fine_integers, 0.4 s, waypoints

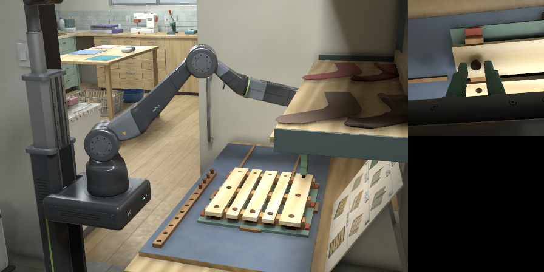R 728 133 84, 0 0 -100, -1 -100 0, 25. Base. Camera 858 -1387 685, -29 91 -30, 96 30 -2
72789,13329,8414,31379,-153,-68,2458,0,0,0

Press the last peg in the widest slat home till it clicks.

72839,13326,8413,31387,-168,-18,0,5,9,8
